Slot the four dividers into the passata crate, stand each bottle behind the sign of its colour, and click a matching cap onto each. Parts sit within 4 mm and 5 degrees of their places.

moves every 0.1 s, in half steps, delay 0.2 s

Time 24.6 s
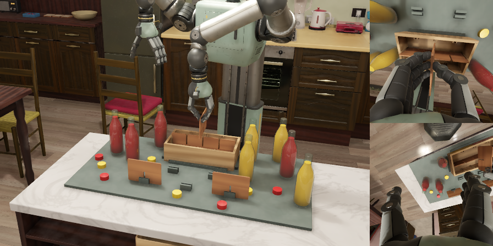C524 R463608656501600500586500448126t500425645i523574647m500574647r477574647e439521726 L518655614509600498404509527000t500510644i523492646m500493646r477494647e575543606

L503510497500504500500
L503510499501502498500
L502510501503502499500
L502510501
L503508499503500499500
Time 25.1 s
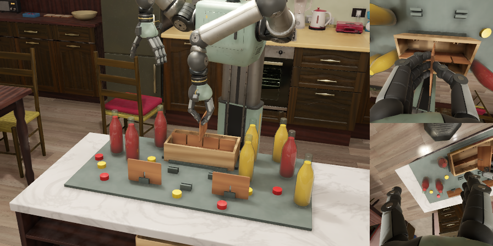C524 R463608656501600500586500448126t500425645i523574647m500574647r477574647e439521726 L518658614510599498405510530000t500510644i523492646m500493646r477494647e574545605

L503508499
L502510501503500499500
L502510501
L503510499502500501500
L503510499502500501500
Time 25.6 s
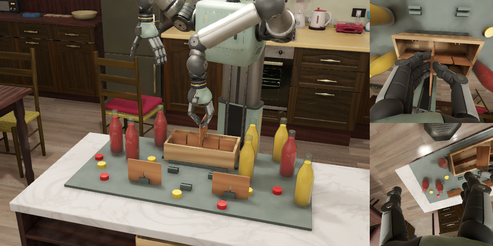C524 R462608656501600500586500448126t500425645i523574647m500574647r477574647e439521726 L518661613511599501405510531000t500510644i523492646m500493646r477494647e573547605

L502510501
L501506498
L502502496
L501502498
L501506503497500501500
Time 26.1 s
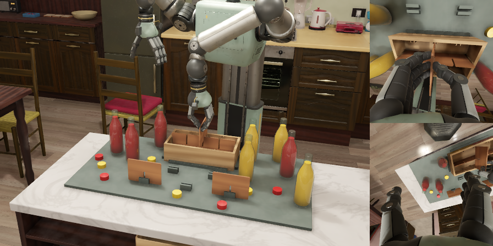C524 R462608656501600500586500448126t500425645i523574647m500574647r477574647e439521726 L518663613511599502405510531000t500510644i523492646m500493646r477494646e573549604

L504508506496500500500
L506506507495500502500
L504504506
hold
hold
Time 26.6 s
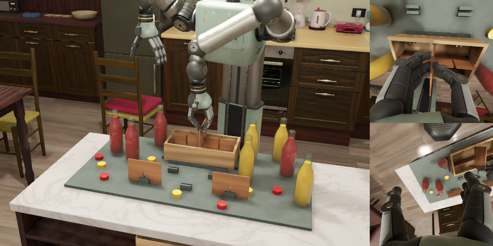C524 R462608656501600500586500448126t500425645i523574647m500574647r477574647e439521726 L518665613510600499405510530000t500510644i523492646m500493646r477494646e572550604

hold
L502510501498500499500e489502504
L503524503
L503536503
L502542501
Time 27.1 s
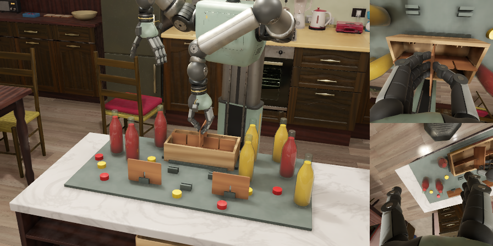C524 R463608656501600500586500448126t500425645i523574647m500574647r477574647e439522726 L518668614510599498405510530000t500510644i523492646m500493646r477494646e570551604

L503544499
L502540501
L504530502
L504520502e498522495
L504510502e500516496
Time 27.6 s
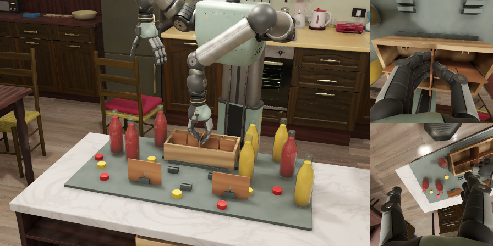C524 R462608656501600500586500448126t500425645i523574647m500574647r477574647e439522726 L518679613510599498405510530000t500510644i523492646m500493646r477494646e567559603

Le502510496
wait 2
Lt500489495i500506498m500506498r500505498
Lt500496498i500502499m500502499r500502499
Lt500501500i500499500m500499500r500499500
hold
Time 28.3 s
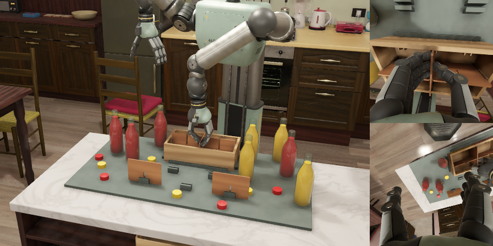C524 R462608656501600500585500448126t500425645i523574647m500574647r477574647e439522726 L518680614510599498405510530001t500511645i523491646m500492647r477493647e568561602

Lt500501500i500499500m500499500r500499500
Li500499500m500499500r500499500
Lt500503500i500497500m500497500r500497500
Lt500507500i500493500m500492500r500491500
Lt500511500i500491500m500490500r500489500
Lt500508500
Lt500504500
hold
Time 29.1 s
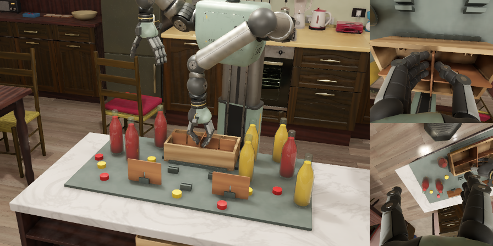C524 R463608656501600500586500448126t500425645i523574647m500574647r477574647e439521726 L518680614510599498405510530020t500520645i523483646m500483647r477483647e568561602

Lt500499500
hold
hold
L501496503
L501490503
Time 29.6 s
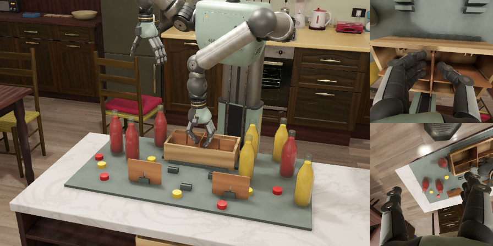C524 R462608656501600500586500448126t500425645i523574647m500574647r477574647e439521726 L518680614510599498405510530022t500521645i523481647m500481647r477481647e568561602

L502474501
L503458497500498500500
L510448487500490500500
L516450474499480502500
L519460465499472502500
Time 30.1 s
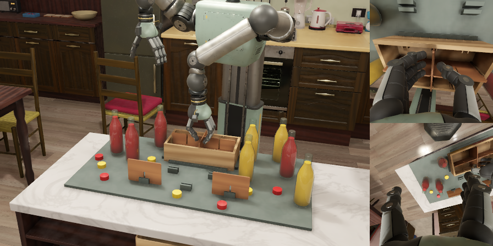C524 R462608656501600500586500448126t500425645i523574647m500574647r477574647e439521726 L518674613510599498405510529022t500520645i523481647m500481647r477481647e571556602

L521472459500468500500
L523480455500466500500
L524484454500464500500
L523486455500464500500
L523490455500464500500
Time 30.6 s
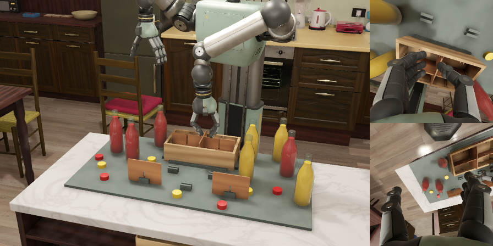C524 R462608656501600500586500448126t500425645i523574647m500574647r477574647e439522726 L523665600510600501400510497022t500520645i523481647m500481647r477481647e581553600

L522494453500466500500
L522496453500466500500
L522498453500464500500
L522500453500466500500
L524504454497466501500e511508496
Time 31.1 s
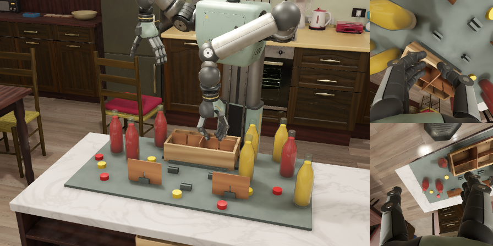C524 R463608656501600500586500448126t500425645i523574647m500574647r477574647e439521727 L529664587509600505407510464022t500520645i523481647m500481647r477481647e587556598

L525506456497466501500
L526508457500466500500
L528510458500464500500
L528512458500464500500
L528512458498466499500
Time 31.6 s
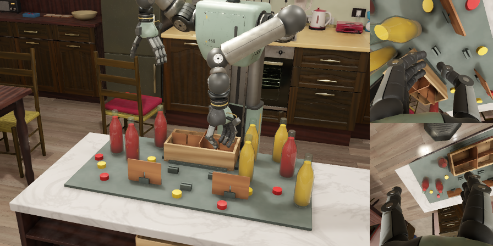C524 R463608656501600500586500448126t500425645i523574647m500574647r477574647e439522727 L534666575507600507422510439022t500520645i523481647m500481647r477481647e592559596

L527514460498466499500
L527512460497464501500
L527514460499464502500
L527514460500466500500
L531516457498466499500
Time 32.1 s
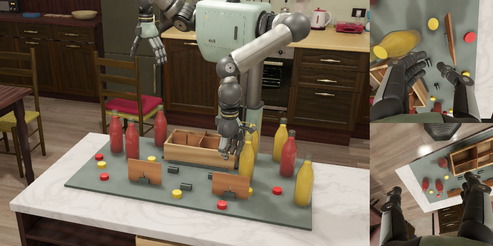C524 R463608656501600500586500448126t500425645i523574647m500574647r477574647e439522727 L541669563504600508447509416022t500520645i523481647m500481647r477481647e596565594

L531516457498468499500
L530514459500476500500e495536496
L525512465500486500500
L517508482498494499500
L506500496
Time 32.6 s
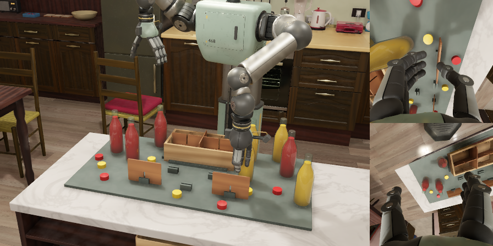C524 R463608656501600500585500448126t500425645i523574647m500574647r477574647e439521727 L548674551502600509472510405022t500520645i523481647m500481647r477481647e596572593

hold
hold
hold
hold
hold
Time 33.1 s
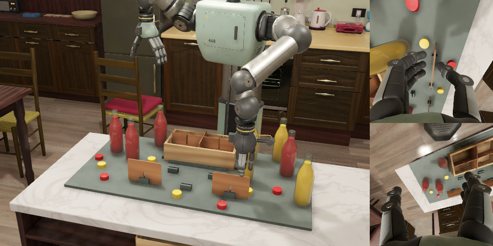C524 R463608656501600500586500448126t500425645i523574647m500574647r477574647e439521727 L550675549502600509473509404022t500520645i523481647m500481647r477481647e596572593

L498498504
L498498504
hold
hold
L499508502t500497500i500503500m500503500r500504500
L498520499499500502500t500495500i500505500m500505500r500505500
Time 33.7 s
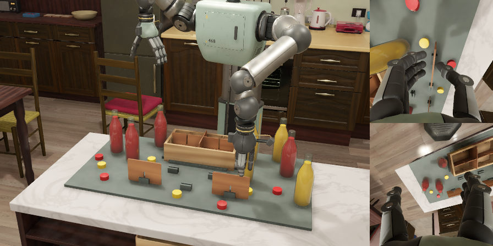C524 R463608656501600501586500448126t500425645i523574647m500574647r477574647e439521727 L549675549502600508473509404022t500520645i523481647m500481647r477481647e596572593

L498526499m500505500r500505500
L498526499t500495500i500505500m500505500r500505500
L499520502t500495500i500505500m500505500r500505500
L501512503t500495500i500505500m500505500r500505500
Lt500495500i500505500m500505500r500505500
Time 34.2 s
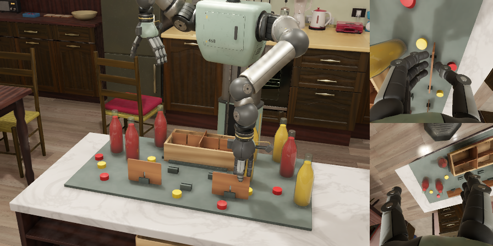C524 R463608656501600501586500448126t500425645i523574647m500574647r477574647e439521727 L548681548502600508473509404010t500515645i523488647m500487647r477488647e594576593

Lt500495500i500505500m500505500r500505500
L501498503t500495500i500505500m500505500r500506500
Lt500497499i500501499m500501499r500502499
Lt500492496i500503498m500504498r500504498
Lt500487493i500506497m500506497r500506497
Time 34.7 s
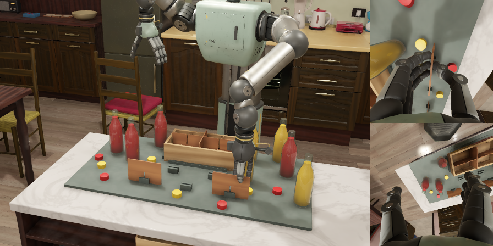C524 R463608656501600500586500448126t500425645i523574647m500574647r477574647e439521727 L548682548501600508473508404001t500511646i523492647m500492647r477492647e594577593

Lt500486493i500507497m500507497r500507497
Lt500486493i500509496m500508496r500508496
L500494504
L500474504i500508497m500508497
L500452504500502500500
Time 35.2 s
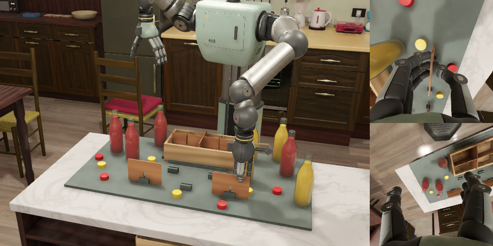C524 R463608656501600501586500448126t500425645i523574647m500574647r477574647e439521727 L548682548502600508473508404000t500509644i523492646m500493646r477493646e594577593

L498438514500510500500
L495432524500522500500
L494440532500530500500
L491454538502534501500
L490466541502536501500
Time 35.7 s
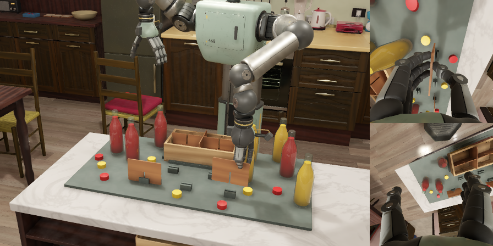C524 R463608656501600501586500448126t500425645i523574647m500574647r477574647e439521727 L548667553503600507459508409000t500509644i523492646m500493646r477493646e598567594

L491470544500538500500
L489472548500538500500
L488474550501538498500e497470507
L488476550501536498500
L488478550502536501500
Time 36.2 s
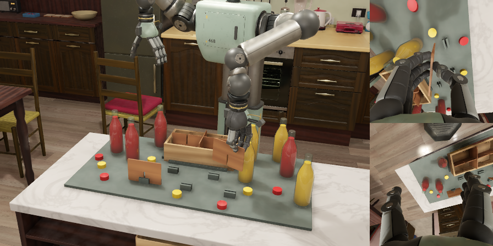C524 R463608656501600501585500448126t500425645i523574647m500574647r477574647e439521726 L545658566506600506427508432000t500509644i523492646m500493646r477493646e601559595

L488480550502536501500
L487480551500538500500
L487482551500538500500
L487484551501536498500
L487484551501536498500
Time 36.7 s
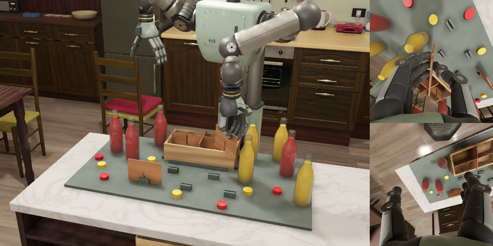C524 R463608656501600501586500448126t500425645i523574647m500574647r477574647e439521726 L542654578507600504410508458000t500509644i523492646m500493646r477493646e602553597

L486486553500538500500
L486490553500538500500
L486494553500536500500e483482508
L486496553500536500500
L489500552500536500500
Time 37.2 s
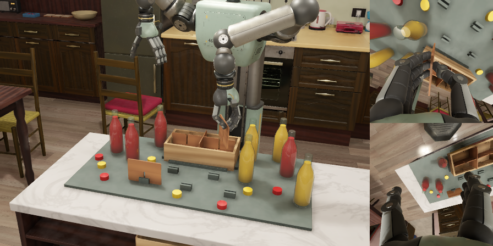C524 R463608656501600501586500448126t500425645i523574647m500574647r477574647e439522726 L538651593509600500401509495000t500509644i523492646m500493646r477493646e600548599

L486504553502538501500
L486508555500536500500
L486512553500526500500
L489514548500516500500
L493510530
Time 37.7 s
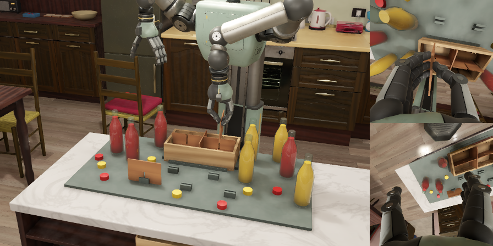C524 R463608656501600500586500448126t500425645i523574647m500574647r477574647e439522726 L534654607509600498404509525000t500509644i523492646m500493646r477493646e594546600

hold
hold
L504498502
L504500502500502500500
L502502501
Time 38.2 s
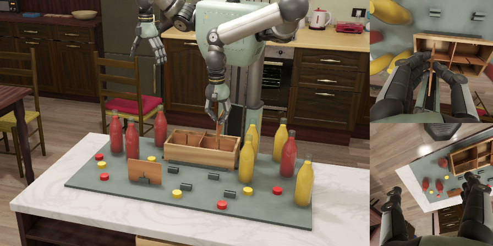C524 R463608656501600501586500448126t500425645i523574647m500574647r477574647e439522726 L534655610509600497404509527000t500509644i523492646m500493646r477493646e592547600

L503506499501502498500
L503510499
L503510499
L501508498501502498500
L503508499503502499500
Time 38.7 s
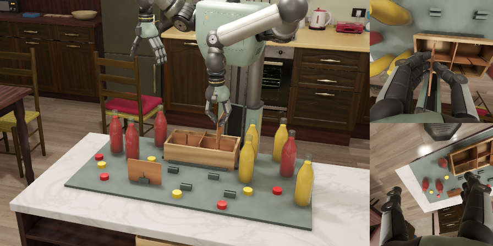C524 R462608656501600500586500448126t500425645i523574647m500574647r477574647e439522726 L534657609510600498405510528000t500509644i523492646m500493646r477493646e591548600

L502510501503500499500
L502510501503498499500
L502510501503500499500
L501510498
L501510498502500501500
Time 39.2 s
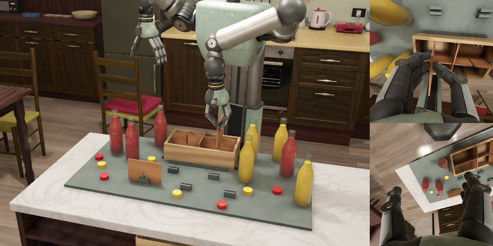C524 R463608656501600500586500448126t500425645i523574647m500574647r477574647e439522726 L534660609511599500405511529000t500509644i523492646m500493646r477493646e590551599

L502510501
L501510503
L502508501
L502502496
L501502498
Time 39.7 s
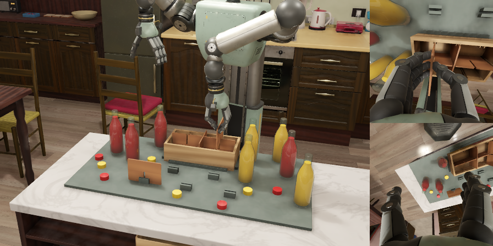C524 R463608656501600500586500448126t500425645i523574647m500574647r477574647e439522726 L534663608511599501405510529000t500509644i523492646m500493646r477493646e590553598

L502506501
L502508505497500501500
L503506508495500502500
L503504508i500509496r500507497
L502500505498500499500
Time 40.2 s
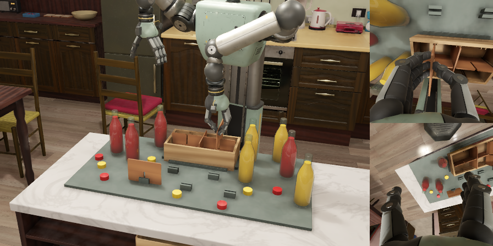C524 R463608656501600500586500448126t500425645i523574647m500574647r477574647e439522726 L534665608510599499405510529000t500509644i523492647m500493646r477493646e589554598

hold
L502498501
hold
hold
hold
hold
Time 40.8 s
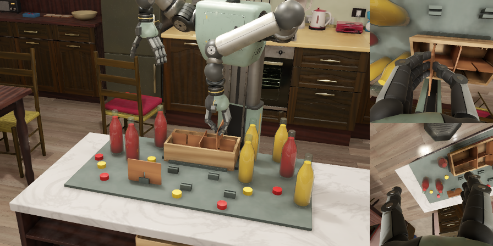C524 R463608656501600500586500448126t500425645i523574647m500574647r477574647e439522726 L534665609510599499405510528000t500509644i523493646m500493646r477493646e589554598

L504498502
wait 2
L502502501
L501512503
L503524503497500501500
L503534503e486516498
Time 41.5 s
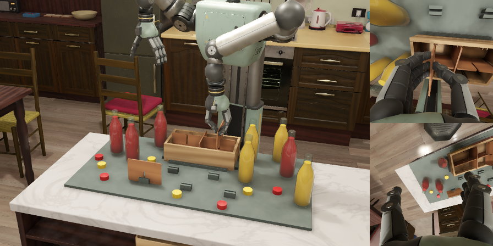C524 R463608656501600500586500448126t500425645i523574647m500574647r477574647e439522726 L534666609510599499405510528000t500509644i523493646m500493646r477493646e589554598

L501540503
L502542501
L502540501
L504532502
L504522502
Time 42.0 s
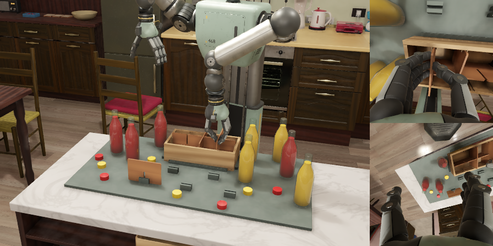C524 R462608656501600500586500448126t500425645i523574647m500574647r477574647e439522727 L534677609510599498405510528000t500509644i523493646m500493647r477493646e585561597

hold
L502502501
hold
hold
Lt500490495i500506497m500506497r500505498
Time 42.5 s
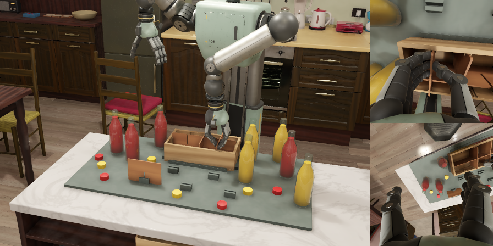C524 R463608656501600500586500448126t500425645i523574647m500574647r477574647e439522727 L534680609510599498405510528000t500510644i523492646m500493646r477493646e585563596

Lt500496498i500502499m500502499r500502499
Lt500501500i500499500m500499500r500499500
hold
Lt500501500i500499500m500499500r500499500
Lt500501500i500499500m500499500r500499500
Lt500503500i500497500m500497500r500497500
Lt500507500i500493500m500493500r500493500
Lt500510500i500491500m500491500r500490500
Lt500507500m500492500
hold
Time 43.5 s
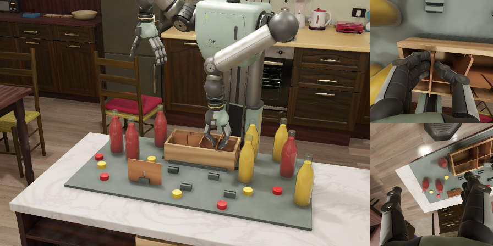C524 R463608656501600500586500448126t500425645i523574647m500574647r477574647e439522727 L534680609510599498405510528013t500517645i523486646m500486647r477486646e585563596

hold
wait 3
L502496501
L502490501
L501476503
L501462503
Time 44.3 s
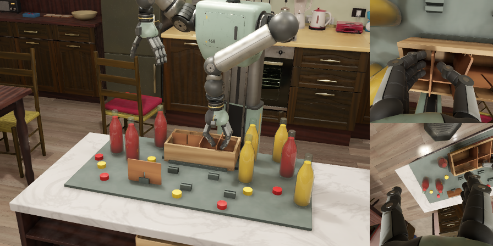C524 R463608656501600500586500448126t500425645i523574647m500574647r477574647e439522727 L534680609510599498405510528022t500521645i523481647m500481647r477481647e585562596

L504440502501500503500
L504422502503500508500
L502414501502500510500
L504410502502500510500e547448513
L501410503505500509500
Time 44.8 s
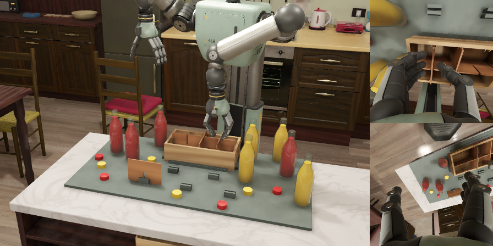C524 R462608656501600500585500448126t500425645i523574647m500574647r477574647e439522727 L534665609506600499404506528022t500521645i523481647m500481647r477481647e594553598

L501416503503500508500
L501434503
L501452503502500501500
L499474502
hold
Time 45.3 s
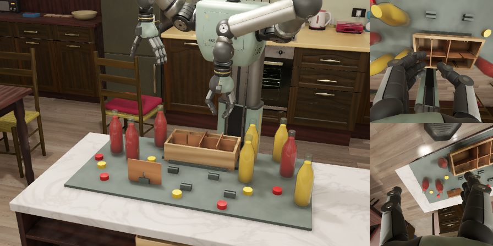C524 R463608656501600501585500448126t500425645i523574647m500574647r477574647e439521726 L534643609500600501404500529022t500521645i523481647m500481647r477481647e604542601

hold
hold
B500500501
B502500510
B505501526
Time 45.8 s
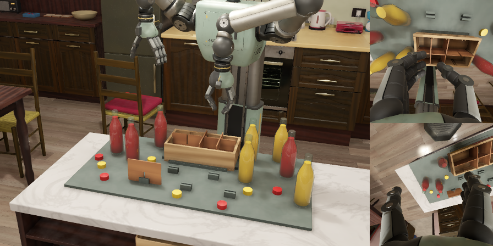C524 R463608656501600501586500448126t500425645i523574647m500574647r477574647e439521726 L534642609500600501404500528022t500521645i523481647m500481647r477481647e604542602

B508502543
B510502555
B511502562
B511503562
B510503557
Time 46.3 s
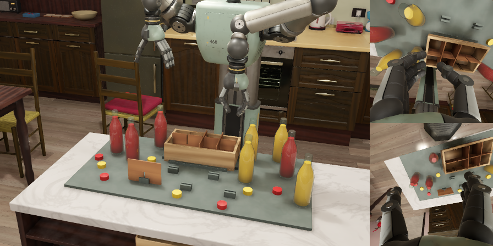C524 R476608633501600501594500465126t500425645i523574647m500574647r477574647e439521702 L555643600500600501400500510022t500521645i523481647m500481647r477481647e622542606

B507502544
B504501527
hold
hold
hold
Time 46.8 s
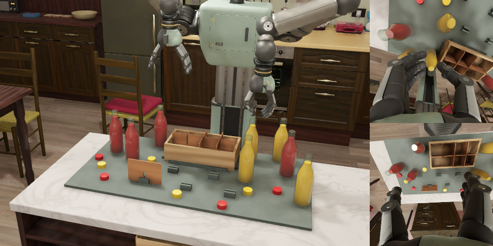C524 R487608622500600501597500476126t500425645i523574647m500574647r477574647e443521682 L570642598499600501400499498022t500521645i523481647m500481647r477481647e638542613

hold
hold
hold
hold
hold
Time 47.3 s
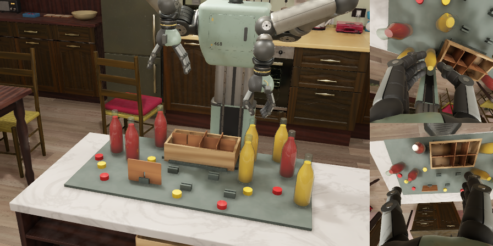C524 R486608622500600501597500476126t500425645i523574647m500574647r477574647e442521682 L569642598500600501400500499022t500521645i523481647m500481647r477481647e637542612

hold
hold
R495508496t500502500i500498500m500498500r500498500 L514496493
R492518488500496500500t500506500i500494500m500494500r500494500 L531494481
R490528480500490500500t500509500i500491500m500491500r500491500 L545492470
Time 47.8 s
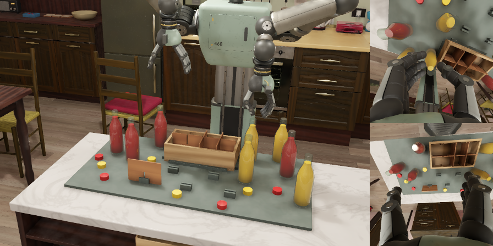C524 R486609621500600501597500476126t500425645i523573647m500573647r477573647e442522682 L570642598500600501400500499022t500521645i523481647m500481647r477481647e638542613

R486534474500486500500t500510500i500490500m500490500r500490500 L553490465
R483536475500480500500t500510500i500490500m500490500r500490500 L549488470
R484532477498476499500t500508500i500490500m500490500r500490500 L536490479
R485530480498476499500t500506499i500489499m500489499r500489499 L518496490
R484530482499476497500t500506499i500489499m500489499r500489499 L504498500
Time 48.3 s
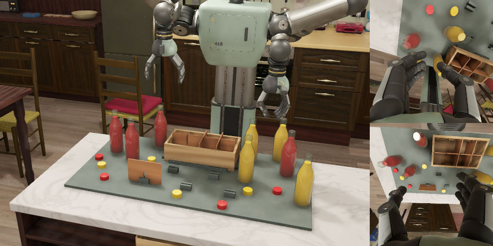C524 R482619614501600501600499494100t500439646i523557647m500557647r477557647e442526676 L582640589499600501400499499022t500521645i523481647m500481647r477481647e647543616

R485530480499476497500t500506500i500489500m500489500r500489500
R483530479498476499500t500508499i500489500m500489500r500489500
R485530480500476500500t500509499i500489500m500489500r500489500e497526472
R488530479500476500500t500509500i500489500m500489500r500489500e497528472
R488530479501476498500t500510500i500488500m500488500r500488500
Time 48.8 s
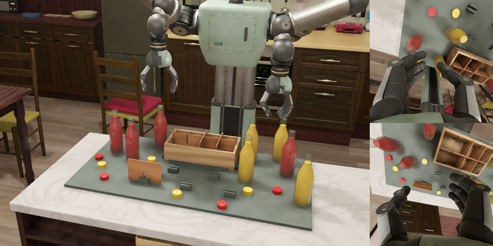C524 R477627608502600501599497517074t500449645i523540646m500540646r477540646e441531671 L582640589500600501400500499022t500521645i523481647m500481647r477481647e648543616

R488530479501476498500t500510500i500488500m500488500r500488500e501526474
R488530479498476499500t500510500i500488500m500488500r500488500e496532474
R485532480498476499500t500510500i500488500m500488500r500488500e500528476
R485530480501476498500t500511500i500495500m500495500r500495500e506522477
R488530479501476498500t500512500i500495500m500495500r500495500e505526474
